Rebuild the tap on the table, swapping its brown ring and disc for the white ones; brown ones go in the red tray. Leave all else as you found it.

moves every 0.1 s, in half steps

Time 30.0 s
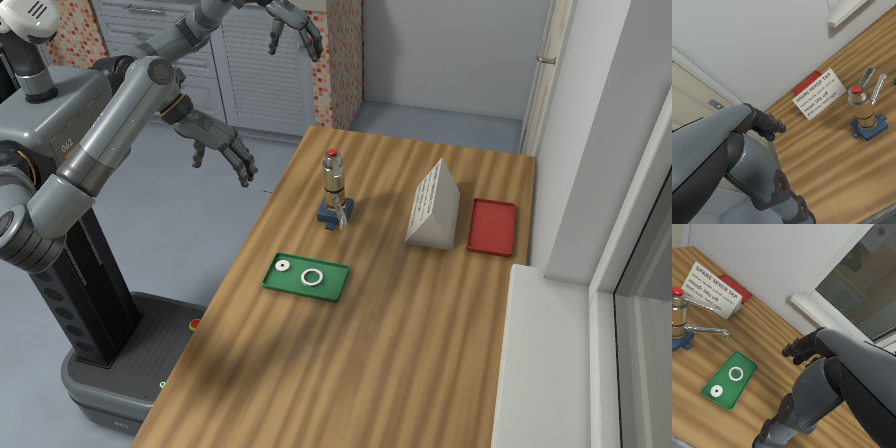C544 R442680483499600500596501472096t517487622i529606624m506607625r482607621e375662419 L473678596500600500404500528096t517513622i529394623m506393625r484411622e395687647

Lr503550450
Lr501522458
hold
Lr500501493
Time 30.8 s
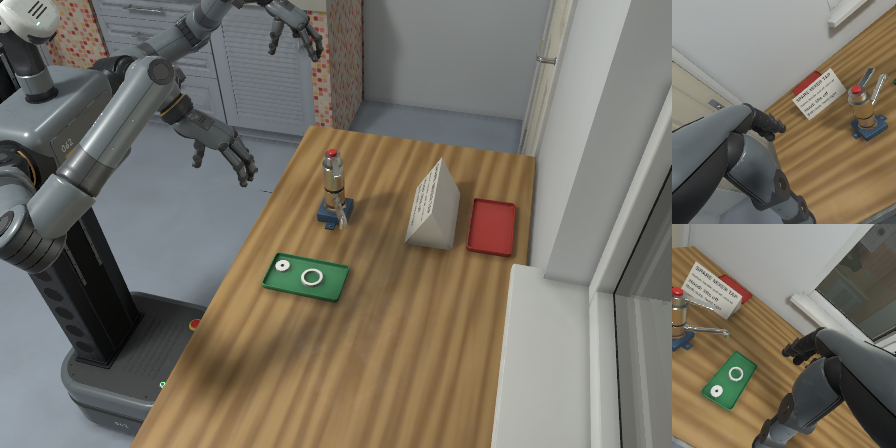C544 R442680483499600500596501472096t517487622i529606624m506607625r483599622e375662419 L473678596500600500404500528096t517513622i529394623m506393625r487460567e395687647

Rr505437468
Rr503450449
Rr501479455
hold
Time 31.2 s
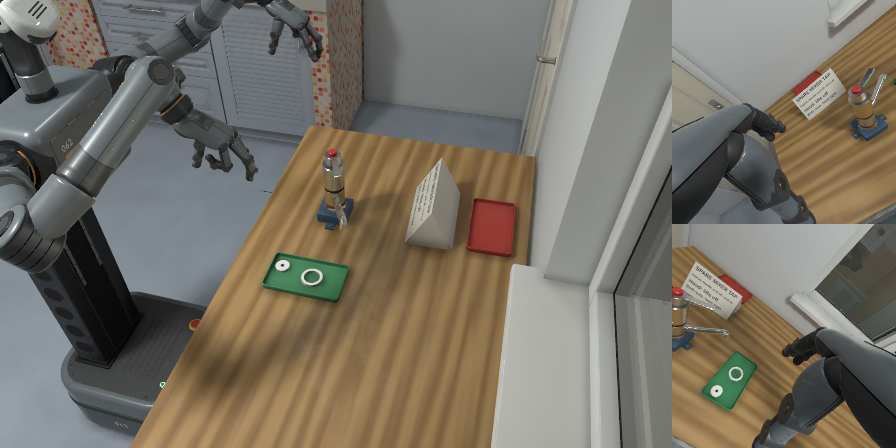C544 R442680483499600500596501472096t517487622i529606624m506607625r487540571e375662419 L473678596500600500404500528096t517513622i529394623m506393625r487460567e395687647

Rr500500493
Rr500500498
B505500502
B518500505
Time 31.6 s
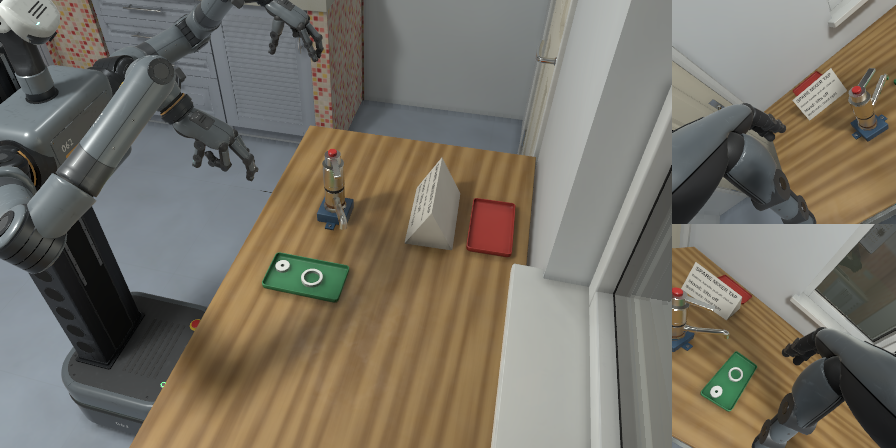C544 R442680483499600500596501472096t517487622i529606624m506607625r487540567e375662419 L473677596500600500404500528096t517513622i529394623m506393625r487460567e395687647

B534500510
B545501514
B548501516
B544501513
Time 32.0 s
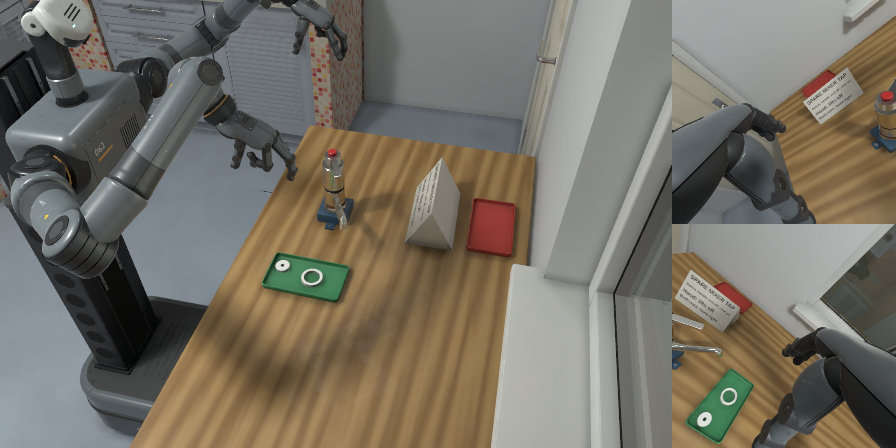C544 R465681482499600500597501476096t517487622i529606623m506607625r487540567e397662416 L491678597499600500403499524096t517513622i529394623m506393625r487460567e408687645

B531500507
B514500503
hold
hold
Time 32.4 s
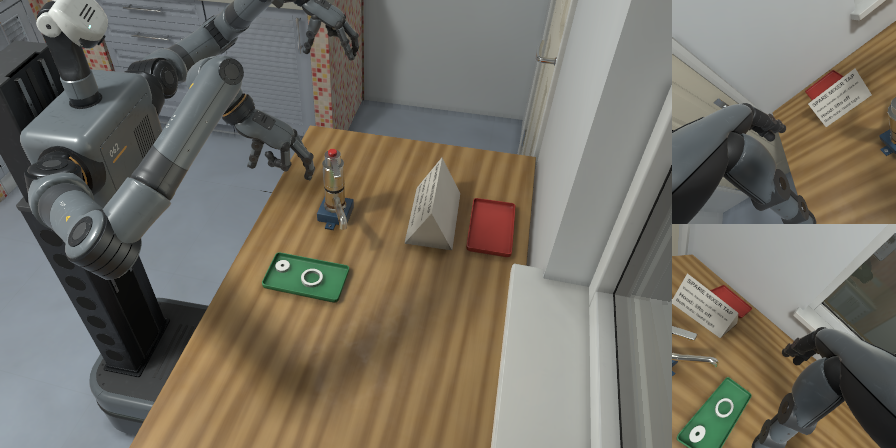C544 R471680482499600500597501477096t517487622i529606623m506607625r487540567e406662415 L495678597499600500403499523096t517513622i529394623m506393625r487460567e414687644

hold
hold
hold
hold
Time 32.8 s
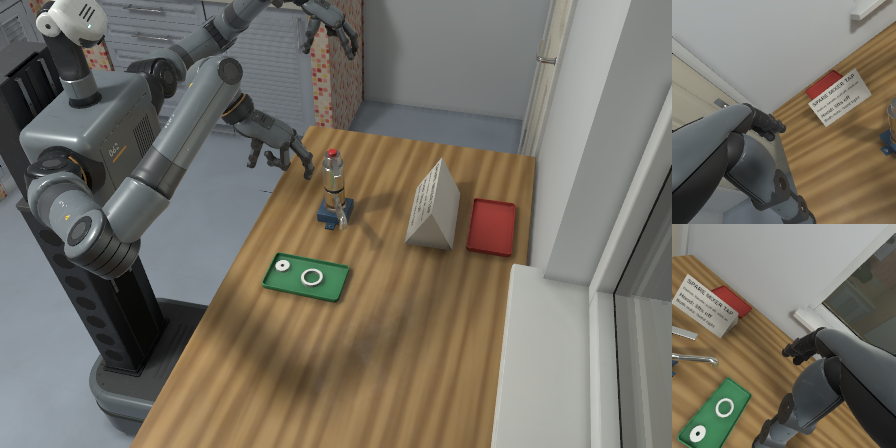C544 R470680482499600500597501477096t517487622i529606623m506607625r487540567e406662415 L495678597500600500403500523096t517513622i529394623m506393625r487460567e414687644

hold
hold
hold
R500500485t500502501i500498501m500498500 L502506486t500498501i500502501m500502500
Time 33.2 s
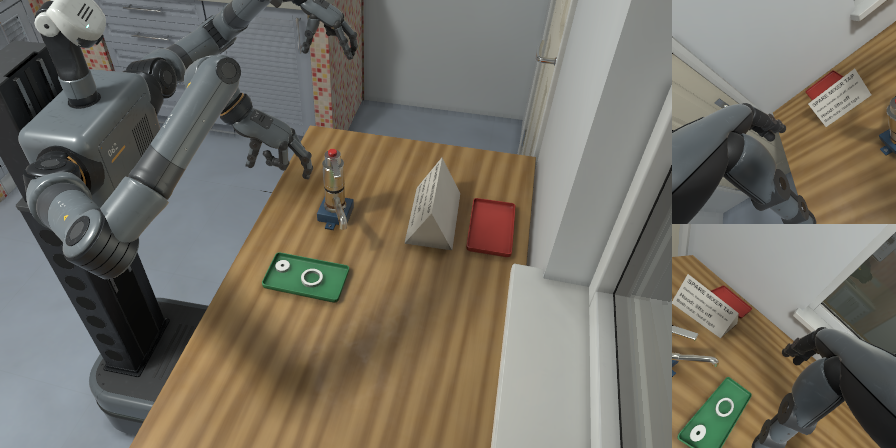C544 R470680482499600500597501477096t517487622i529606624m506607625r487540567e406662415 L494678597500600500403500523096t517513622i529394623m506393625r487460567e414687644

R496498469t500507502i499493501m500492500 L500512471t500493502i499507501m500508500
R491496447t500511502i499489501m500488500 L497518451t500489502i499511501m500512500
R487496433t500510501i499488500m500488500 L497524433t500490501i499512500m500512500
R488496435t500512500i499489500m500488500 L500530419t500488500i499511500m500512500
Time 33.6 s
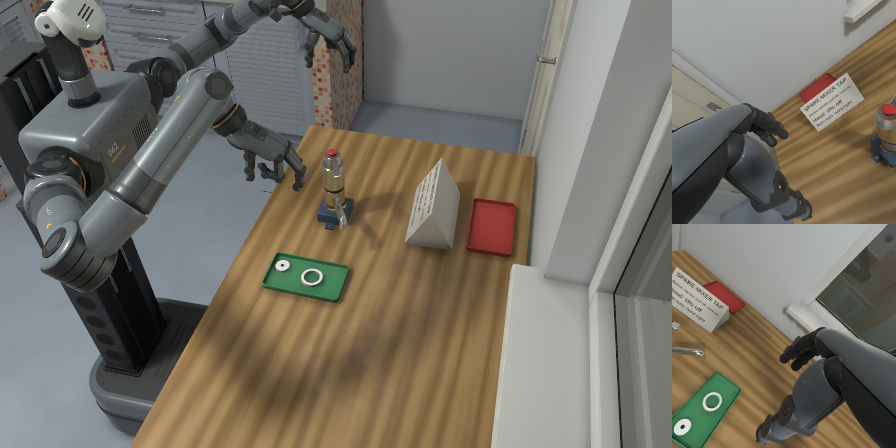C544 R468679471499600500597501477077t517499624i528592625m506593625r487540567e398663409 L494682585500600500403500523077t517501624i528408625m506407625r487460567e415685643

R492496444t500509500i500495500m500495500 L500534410t500490500i500505500m500505500
R495498460t500503500i500496500m500495500 L501536407t500497500i500505500m500505500
R496498478t500502500m500498500 L501538407i500501500m500501500
R498498490t500511500i500494500m500493499r500500498 L501538407t500491500i500505500m500505500r500500499
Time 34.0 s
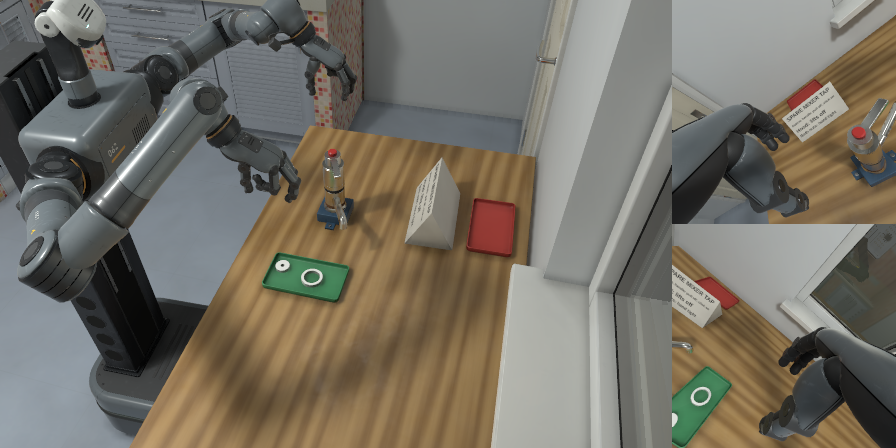C544 R467679463499600500597501477066t517505624i527587625m506588625r487540567e391664405 L494689568500600501403499523066t517495624i527413625m506412625r487460567e422681640

Rt500501500i500499500m500499500r500500499 L500538405497502499500t500500499i500501500m500502500r500500501
Ri500501500 L501536407t500496500i500503500m500503500r500501500
Rr500500501 L500534414t500502500i500499500m500499500r500500501
R500500500 L500526429m500499500
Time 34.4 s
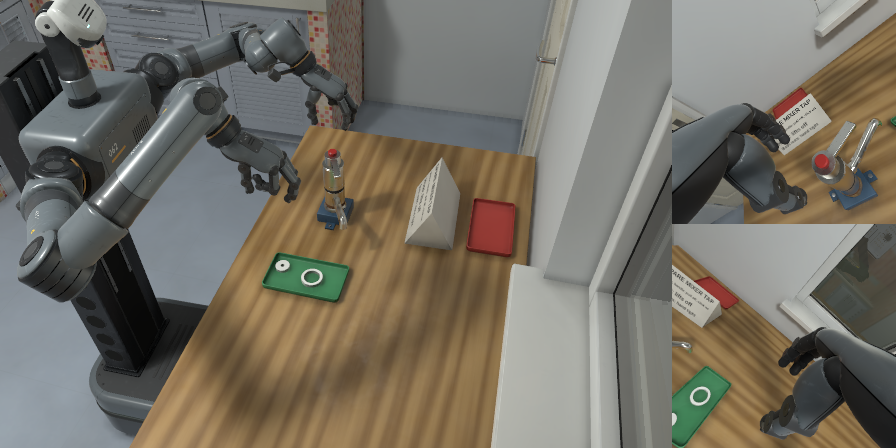C544 R467679463499600500597501477063t517507624i527586625m506586625r487540566e391663405 L495697548500600500403500524059t517491624i527416625m506415625r487460567e435686630

L500520447500502500500m500499500
L499514465
L497508479
L498504492
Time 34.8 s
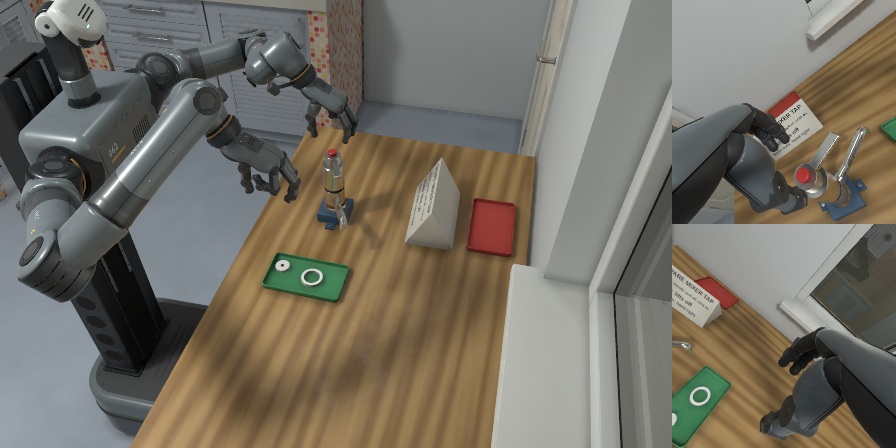C544 R467679463499600500597501477064t517506624i527586625m506586625r487540567e391663405 L495701539500600500403500524061t517492624i527414625m506414625r487460567e441688624

hold
hold
hold
L501512502t500496500i500505500m500505500
L501528502
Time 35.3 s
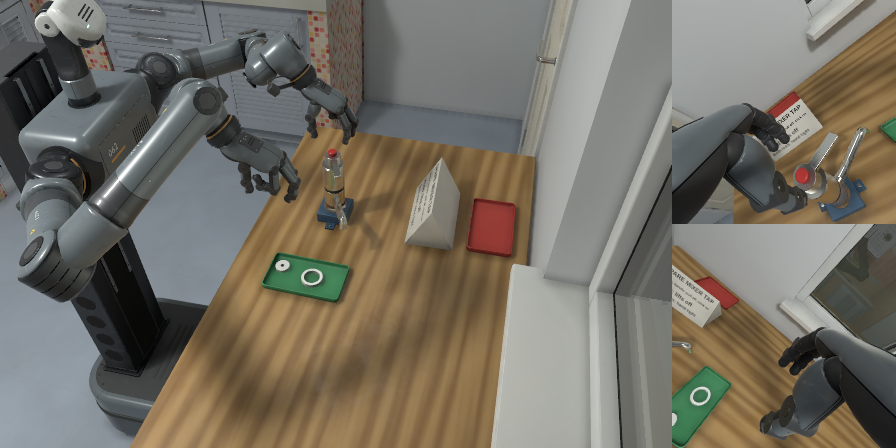C544 R467679463499600500597501477064t517506624i527586625m506586625r487540567e391663405 L495702539500600500403500524060t517492624i527415625m506415625r487460567e441689624

L502546504i500505500m500505500
L502556504t500496500i500504500m500504500
L502554504
L502542504t500497500m500502500
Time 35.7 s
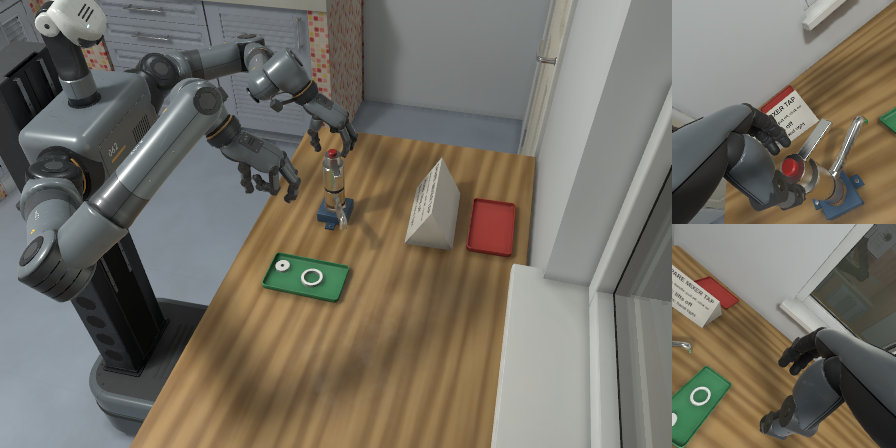C544 R467679463499600500597501477064t517506624i527586625m506586625r487540567e391663405 L495713540500600500403500524049t517487624i526421625m506421625r487460567e438693626

L501530502t500494499i500504499m500504499r500500499
L501518502t500499500i500501500m500501500
L500510500i500499500
hold
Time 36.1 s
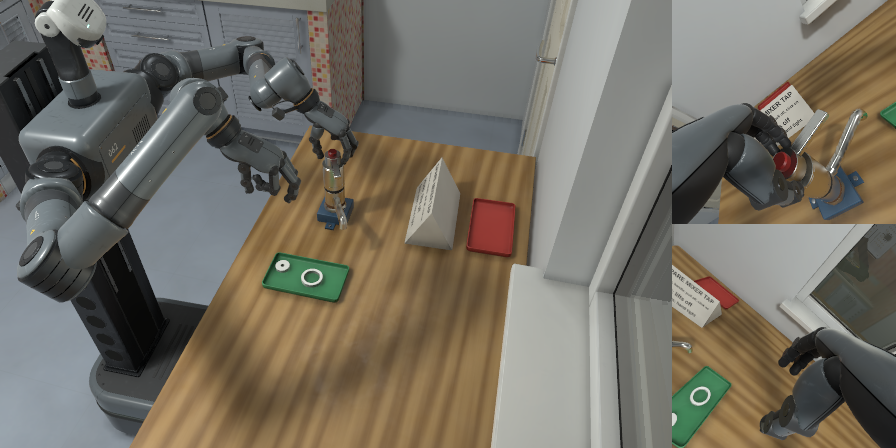C544 R467679463499600500597501477064t517506624i527586625m506586625r487540567e391663405 L495717540500600500403500524045t517484624i526423625m506423625r487460566e437695627

Lm500499500
hold
Lt500497500i500503500m500503500
L500502500t500495500i500505500m500505500
L499502498t500495500m500505500
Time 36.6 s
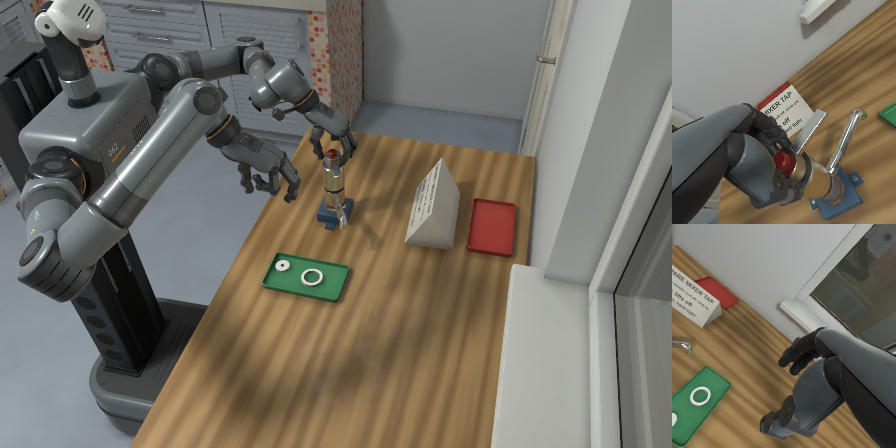C544 R467679463499600500597501477064t517506624i527586625m506586625r487540567e391663405 L495718540500600500403500524039t517481624i526425625m506426625r487460566e437695627

L499502498t500495500i500505500m500505500
Lt500495500i500504500m500505500
Lt500500499i500505500m500501500
Lt501490498i500504499m500504498
Lt503469491i499513497m500514495r500500498
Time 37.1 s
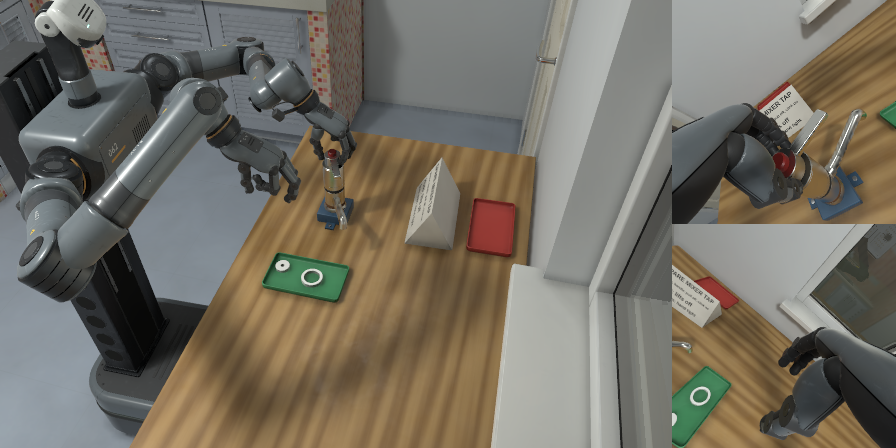C544 R467679463499600500597501477064t517506624i527586625m506586625r487540567e391663405 L495718540500600500403500524034t517480624i526429625m506429625r487460566e437695627

Lt505453480i498522493m500522491r500500497
Lt506451475i498525491m500524489r500500497
Lt507451475i498527491m500526489r500500497
Lm500527488r500500497
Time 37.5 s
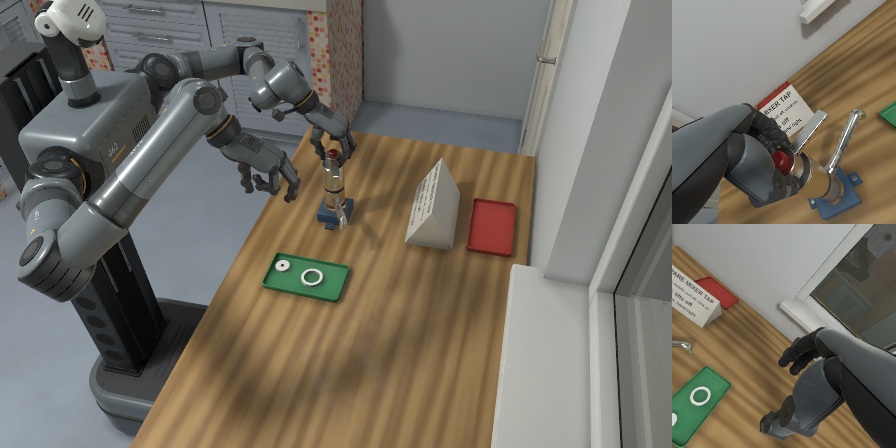C544 R467679463499600500597501477064t517506624i527586625m506586625r487540567e391663405 L495718540500600500403500524030t516476623i526429624m506429624r487460563e437695627

Li498527490r500500497
Lr500500497
hold
Lr500499498
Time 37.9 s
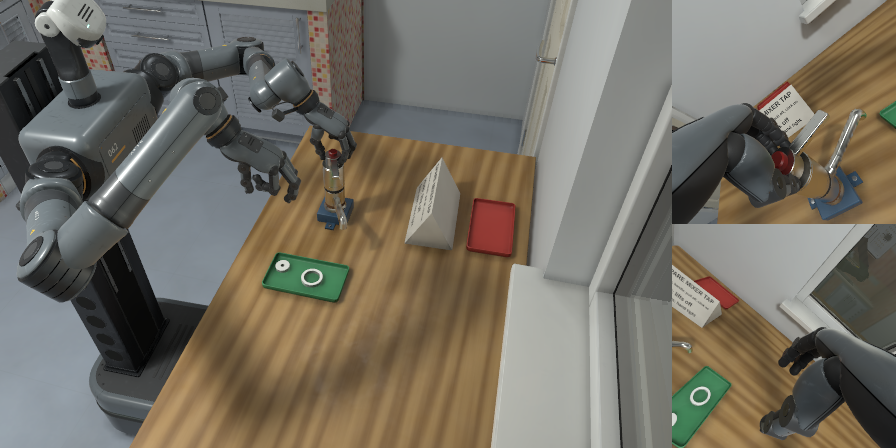C544 R467679463499600500597501477064t517506624i527586625m506586625r487540567e391663405 L495718540500600500403500524030t516476623i526429624m506429624r487459559e437695627

L500496500
L500492500
L500486500t509451475r500499499
L500480500
L500472500
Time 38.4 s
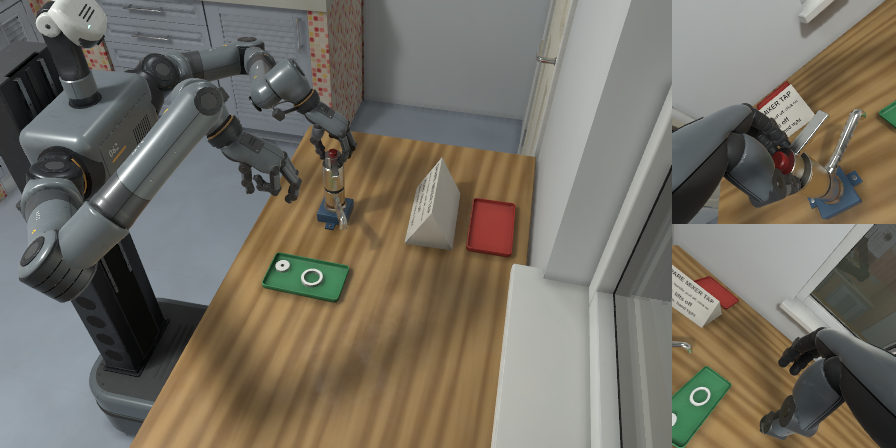C544 R467679463499600500597501477064t517506624i527586625m506586625r487540567e391664405 L496717540500600500403500524030t516477623i526430624m506429624r487458557e437695627

L496470502
L498478501
L500482500
L500488500
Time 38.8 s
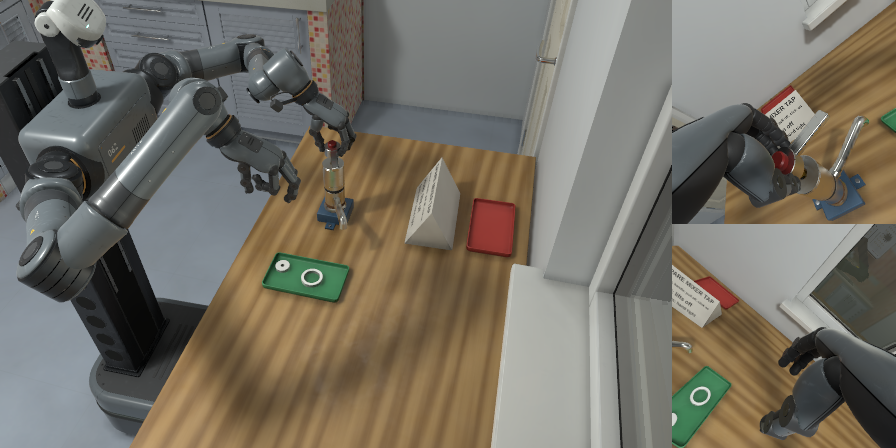C544 R467679463499600500597501477064t517506624i527586625m506586625r487540567e391663405 L495711540500600500403500524030t516476623i526430624m506429624r487458557e438693626

hold
hold
hold
L486494493500516500500t508453477i498525491m500525489r500499499
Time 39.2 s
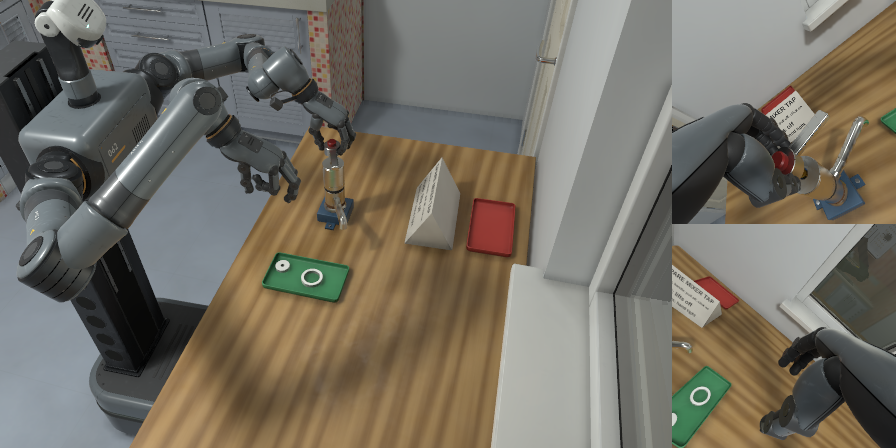C544 R467679463499600500597501477064t517506624i527586625m506586625r487540567e391663405 L495711540500600500403500524030t516476623i526430624m506429624r487458557e438692626

L466494485500534500500t507458482i498522493m500522491
L443506476500542500500t507462485i498520494m500520492
L425524471500544500500t506464487i498519495m500519493
L419546467500546500500t505466488i499518495m500518494
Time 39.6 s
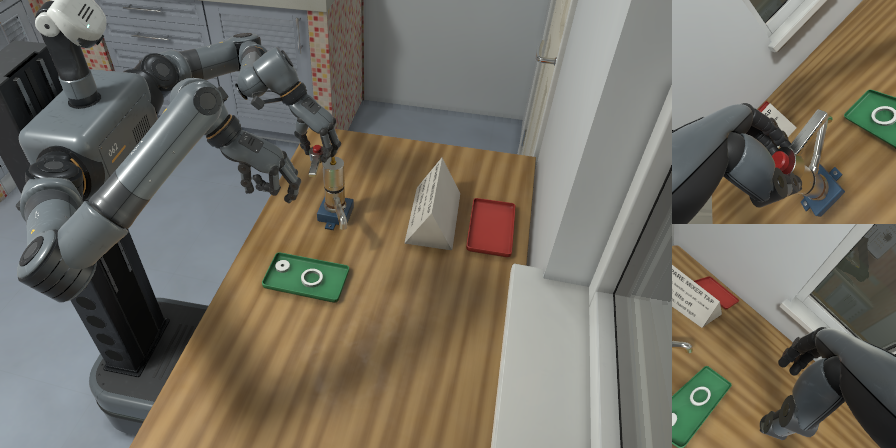C544 R467679463499600500597501477064t517506624i527586625m506586625r487540567e391663405 L484712535500600500414500551031t518477624i526429625m506430624r486457556e435693629

L423562467500548500500t504468489i499517495m500517494
L437580474498552501500t504469489m500516494
L454596482498552501500i499516495
L470606488500550500500t503470490i499516496
